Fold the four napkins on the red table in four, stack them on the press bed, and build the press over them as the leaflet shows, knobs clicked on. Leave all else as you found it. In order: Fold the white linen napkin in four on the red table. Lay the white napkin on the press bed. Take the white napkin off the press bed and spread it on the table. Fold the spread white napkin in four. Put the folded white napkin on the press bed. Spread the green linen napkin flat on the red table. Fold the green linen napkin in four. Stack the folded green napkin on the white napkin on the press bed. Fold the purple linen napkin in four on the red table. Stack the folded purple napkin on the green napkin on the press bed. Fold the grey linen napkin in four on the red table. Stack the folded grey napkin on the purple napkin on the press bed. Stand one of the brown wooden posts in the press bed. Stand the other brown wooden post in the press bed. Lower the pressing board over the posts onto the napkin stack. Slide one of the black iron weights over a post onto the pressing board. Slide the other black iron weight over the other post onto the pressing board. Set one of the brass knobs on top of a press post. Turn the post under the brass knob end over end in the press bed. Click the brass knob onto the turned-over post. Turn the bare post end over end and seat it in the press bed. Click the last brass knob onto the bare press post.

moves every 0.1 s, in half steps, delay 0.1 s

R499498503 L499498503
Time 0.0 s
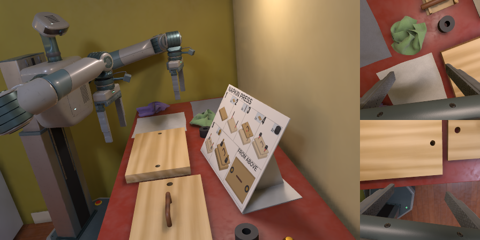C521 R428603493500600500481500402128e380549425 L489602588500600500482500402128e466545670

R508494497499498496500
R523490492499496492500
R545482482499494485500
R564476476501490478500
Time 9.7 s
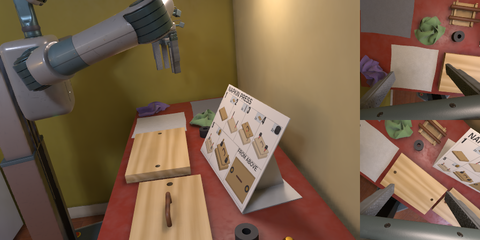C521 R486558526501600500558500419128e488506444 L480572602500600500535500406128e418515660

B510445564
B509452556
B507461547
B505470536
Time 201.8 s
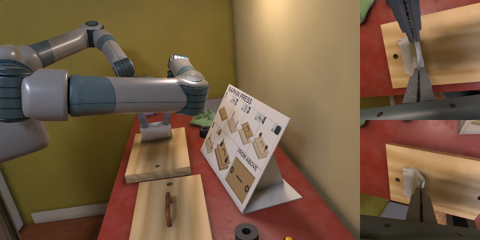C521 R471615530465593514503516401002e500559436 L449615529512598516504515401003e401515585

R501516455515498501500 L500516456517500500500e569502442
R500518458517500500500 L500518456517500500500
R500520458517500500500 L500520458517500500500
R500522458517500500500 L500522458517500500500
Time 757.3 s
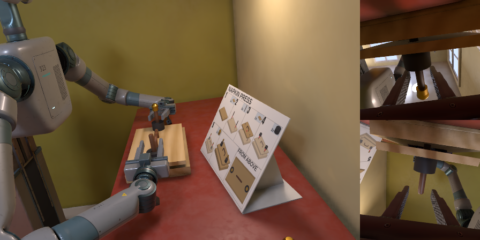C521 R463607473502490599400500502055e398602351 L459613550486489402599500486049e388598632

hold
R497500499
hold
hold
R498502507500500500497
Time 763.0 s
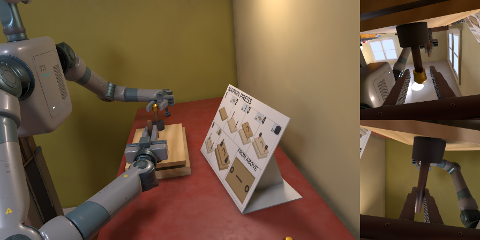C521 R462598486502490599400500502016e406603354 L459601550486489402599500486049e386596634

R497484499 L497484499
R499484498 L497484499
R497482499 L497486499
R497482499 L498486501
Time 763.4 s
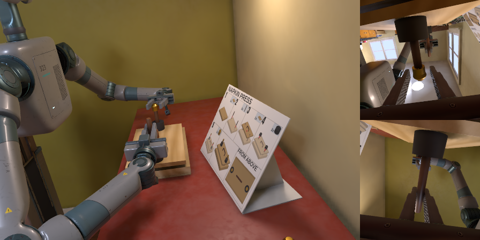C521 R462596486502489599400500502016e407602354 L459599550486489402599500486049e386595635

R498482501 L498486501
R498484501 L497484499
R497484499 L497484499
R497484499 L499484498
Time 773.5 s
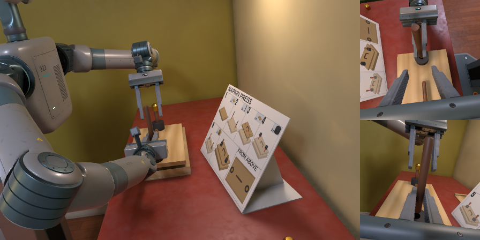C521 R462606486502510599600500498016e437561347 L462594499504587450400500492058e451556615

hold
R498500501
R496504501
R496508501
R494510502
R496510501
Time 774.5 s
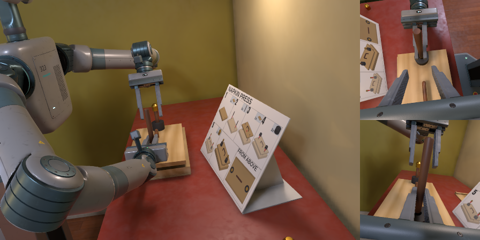C521 R462609486502510599600500498016e437564348 L462594499504587450400500492058e451556614

R498510501
R498512501
R498512501
R498512501
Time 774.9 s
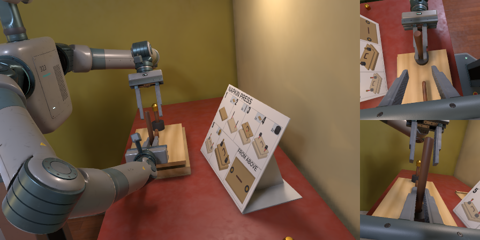C521 R462611486502510599600500498016e437565348 L462594499504587450400500492058e451556614

R498510501
R498510501
R498510501
R498508501
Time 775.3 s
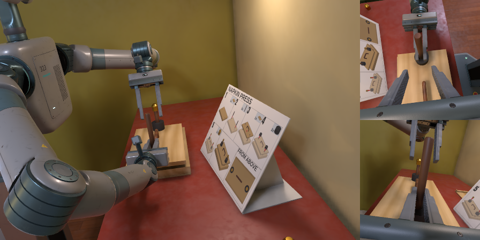C521 R462613486502510599600500498016e437566348 L462594499504587450400500492058e451556614

R498506501
hold
hold
hold
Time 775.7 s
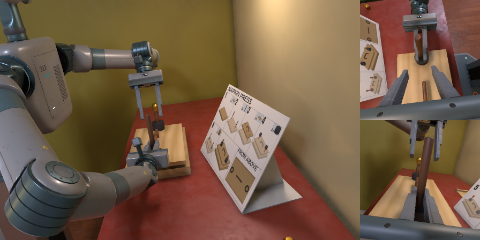C521 R462614486502510599600500498016e437567349 L462594499504587450400500492058e451556614

L496492493500500500497
L496486482500500500491
L495480468
L496478457500500500493
L496480451
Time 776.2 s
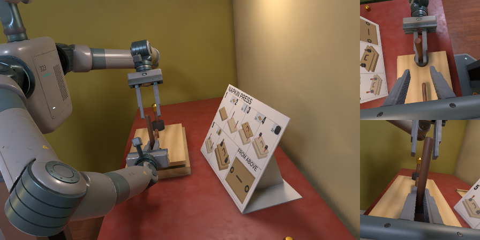C521 R462614486502510599600500498016e437567349 L462592496504587450400500492042e455555610

L497486448500500500496
L497492448
L498498450
L499504454
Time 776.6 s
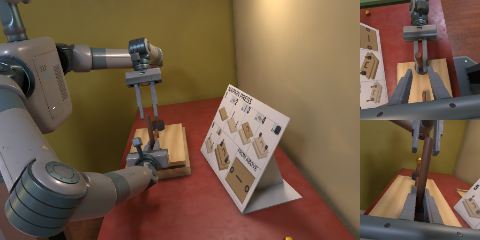C521 R462614486502510599600500498016e437567349 L462590487504587450400500492038e461555601

L500510458499500498496
R496498501 L501514466
L502512474
L499508485
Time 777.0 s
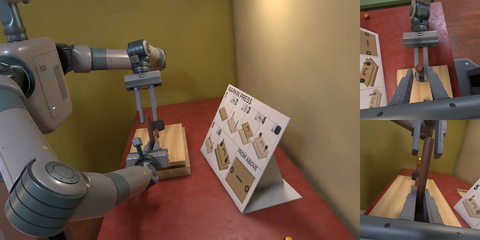C521 R462614486502510599600500498016e437567349 L462592480504587450400500492034e464556595

hold
L497500499
hold
hold
L498498501500500500465
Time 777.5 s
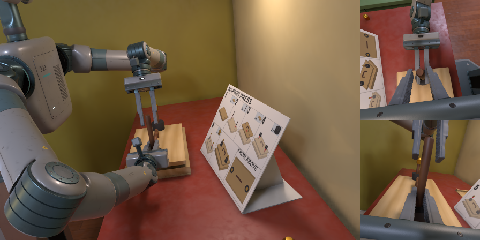C521 R462614486502510599600500498016e436567349 L462593479504587450400500492034e464557594

hold
hold
hold
hold
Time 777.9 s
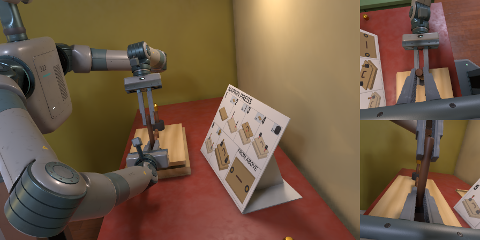C521 R462614486502510599600500498016e436567349 L462593479504587450400500492016e464557594

hold
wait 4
R496498501500500500529
hold
hold
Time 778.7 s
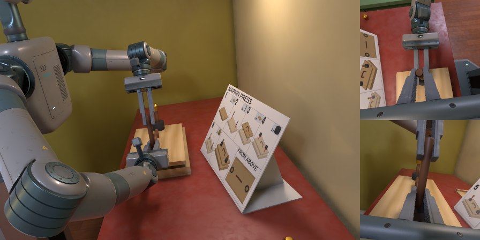C521 R462614486502510599600500498046e436567349 L463593479504587450400500492016e464557594

hold
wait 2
R499498490
R498496475499500498504
R498492458
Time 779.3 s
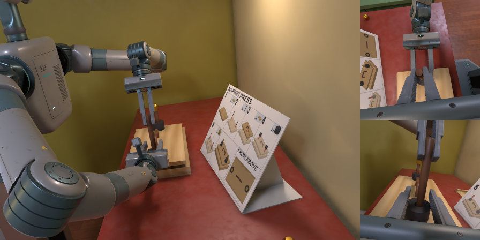C521 R462614485502510599600500498045e436566348 L463593479504587450400500492016e464557594

R499488448
R499484443496502499500
R503480442492504501500
R503478446487506500500
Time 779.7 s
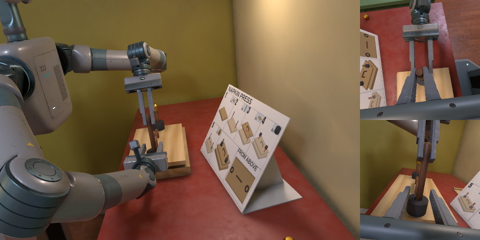C521 R462612475503512599600500497049e431559342 L463593479504587450400500492016e464557594

R503476453485508501500
R504476463487508500500
R504480473490506501500
R501486485494504500500
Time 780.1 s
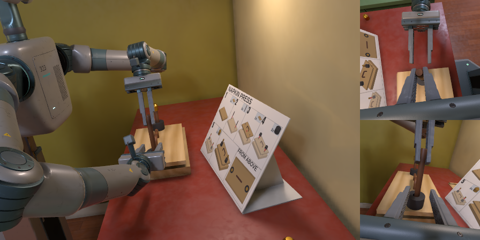C521 R463608468508519598600500492049e426551337 L462593479504587450400500492016e464557594

hold
hold
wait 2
L497500503
L497504503
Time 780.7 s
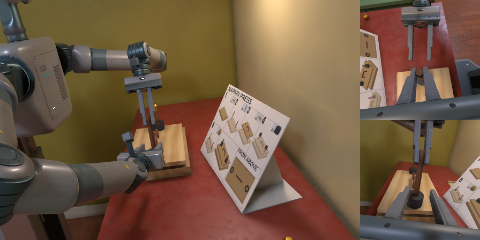C521 R463608467508521597600500491049e425550336 L463593479504587450400500492016e464557594

R499498503 L497508503
L498512501
L498512501
L498512501
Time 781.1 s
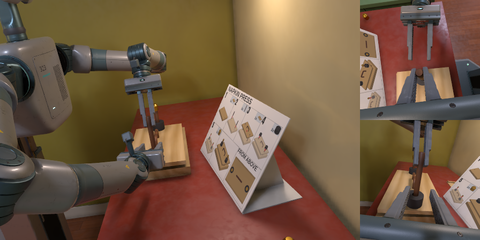C521 R463608467508521597600500491049e425550336 L462595479504587450400500492016e464558594

L497512503
L497514503
L499514503
L499514503
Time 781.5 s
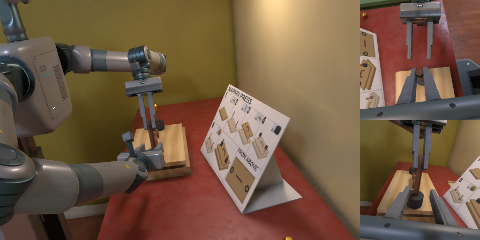C521 R463608467508521597600500491049e425550336 L462597479504587450400500492016e463560594

L499512503
L499512503
L499512503
L498514501
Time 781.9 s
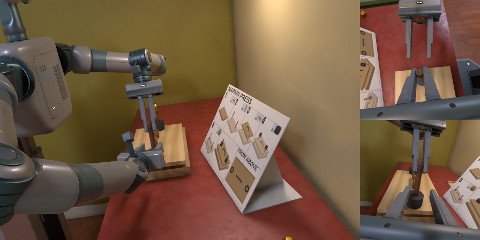C521 R463608467508521597600500491049e425550336 L462599479504587450400500492016e462562594

L498514501
L498514501
L497512503
L497512503
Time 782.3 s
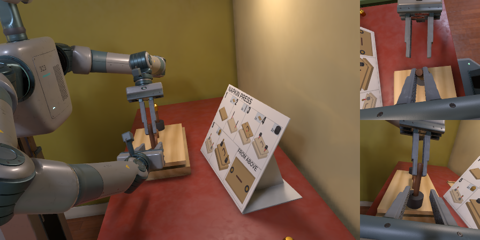C521 R463608467508521597600500491049e425550336 L462602479504587450400500492016e462563595

L497512503
L499514503
L499514503
L499514503
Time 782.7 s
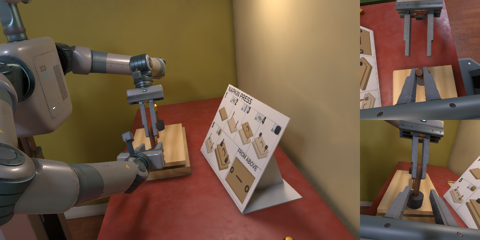C521 R463608467508521597600500491049e425550336 L462604479504587450400500492016e461565595

L498512501
L498514501
L498514501
L498514501
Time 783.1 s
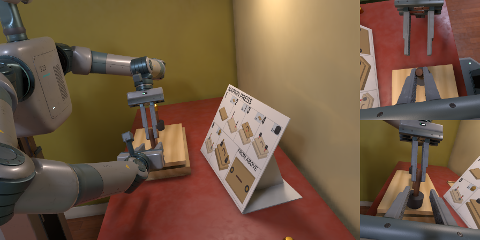C521 R463608467508521597600500491049e425550336 L462607479504587451400500492016e460567595

L498514501
L498514501
L498512501
L499512503
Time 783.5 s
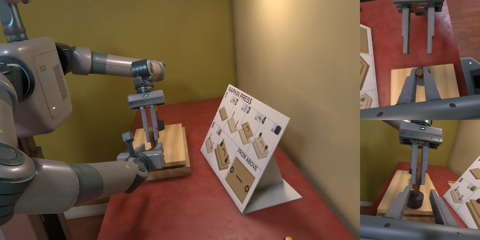C521 R463608467508521597600500491049e425550336 L462609479504587451400500492016e460568595

L499512503
L499514503
L498514501
L498512501
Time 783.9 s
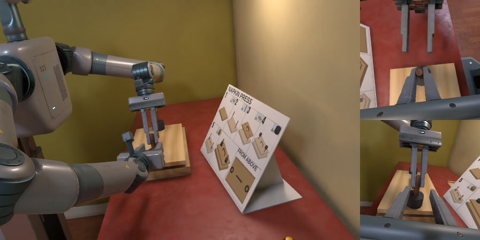C521 R463608467508521597600500491049e425550336 L463611479504587450400500492016e459570596

L498498501
hold
hold
hold
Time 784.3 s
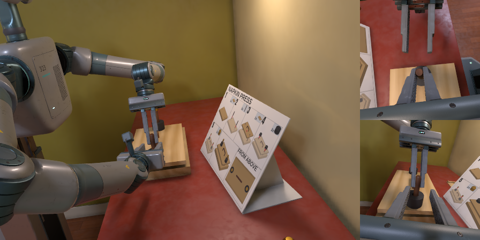C521 R463608467508521597600500491049e425550336 L463611479504587450400500492016e459570595

hold
hold
L498498501500500500529
hold
hold
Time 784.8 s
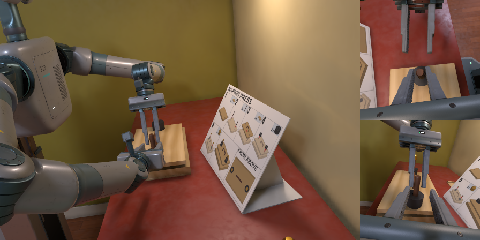C521 R463608467508521597600500491049e425550336 L463611479504587451400500492045e459569595

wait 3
R512494492498508501500 L498496507497500499500
R526490478498516501503 L498494511497500499508
R545486463496526501500 L498490518496500499500
R555482451494532502500 L496486520494500500511
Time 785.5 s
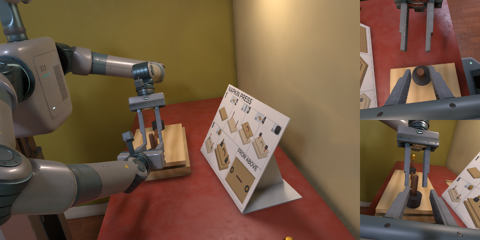C521 R466607465513521597599500486052e422550334 L463611480504586450400500492053e458569597

R565480444492536503500 L497486522494500500500
R568480440492540503500 L497486522494500500505
R570482438492540503500 L497486522494500500500
R568484439494540502503 L497486522494500500505
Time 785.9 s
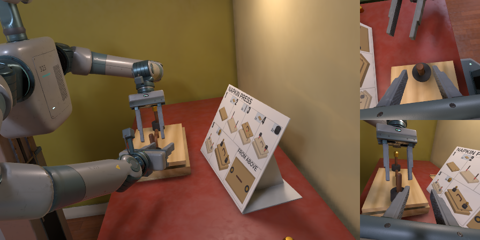C521 R477604456533526591594500466052e413549330 L462609483504585447400500492063e455569602

R559486444494536502500 L498488518494500500500
R550492449494532502500 L497490516495500498500
R545494453495530504500 L498492513496500499503
R548496448494532506500 L499492515496500499500
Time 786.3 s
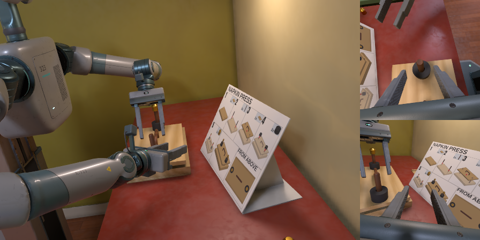C521 R487602446549529582586500448055e404554328 L462607486505583444400500492071e453569607

R553498439493534509500 L500492517496500499500
R555500432490534514500 L498492518494500500500
R556502430489534517500 L496492518494500500503
R555504426488534521500 L496494518494500500500
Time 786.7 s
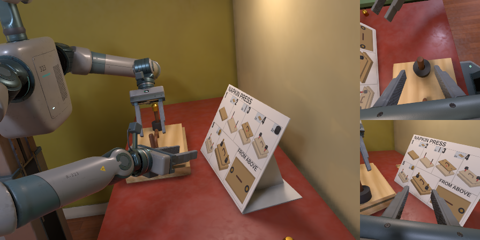C521 R496603436561536570575503433055e400556327 L462606488505581442400500492074e450569611

R552506425488534521500 L498494518496500499500
R551506421489532523500 L497494516495500498500
R549506422489532523500 L499492515495500498503
R547506422489532523500 L497494516494500500500
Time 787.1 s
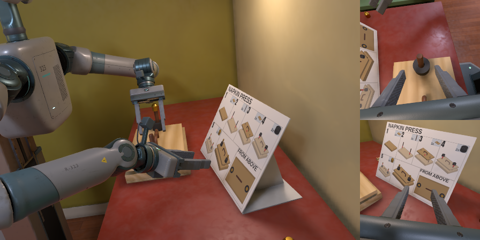C521 R505604424568548555560506420055e401553327 L462605491505579439400500492077e447569614

R545508423486532522500 L499494515494500500500
R543510424486532522500 L497494516494500500500
R546508425486532522500 L497494516494500500504
R545508427489532523500 L497496516
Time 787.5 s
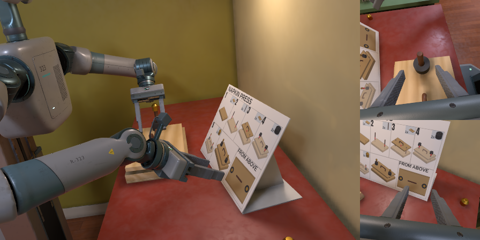C521 R513606410569561539544507410055e404553328 L462604493505577437400500491081e443569618

R544510430489532523500 L498496513496500499500
R542510433489532523500 L498494511496500499500
R542510437487534524500 L498494511493500498503
R539510442487534524500 L498494511
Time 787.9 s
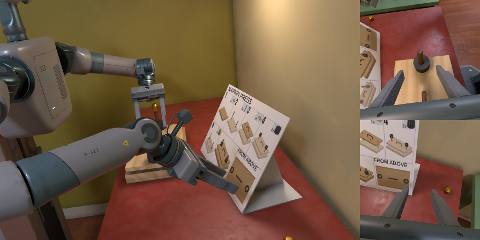C521 R520608398566571522526506404055e411554330 L462604495505576435400500491084e440569621

R539510448487532524500 L498496511494500500500
R539510455489530523500 L497496510496500499500
R539512459492528526500 L497498510496500499500
R539516465495524529500 L498498507496500499500
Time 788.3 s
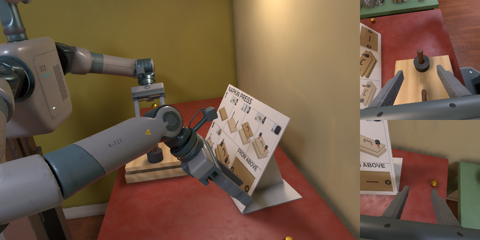C521 R527610390558581506508502400055e421557336 L462603497506574432400500491084e438569623

R536520471499520534500 L498498507
R536526475500516538500 L498496507
R536528477502516537500 L496496508497500499500
R535532479502516537500 L496496508
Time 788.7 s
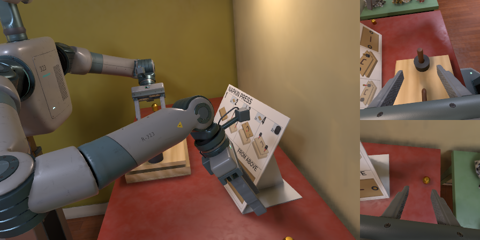C521 R534614384542591500496502400055e434558344 L462603498506572431400500491084e436569625

R534536482504516537500 L496498508
R533538484502516537500 L498498507498500501500
R533540484502514535500 L498498505496500501500
R532538489501514534500
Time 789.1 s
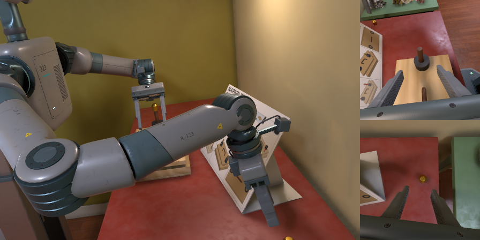C521 R540620381521598499486502401055e447559355 L462603499506572431400500491084e435569626

R529536492502514531500 L497498503
R524528496502512525500
R516522499500508519500
R508510499499504511500
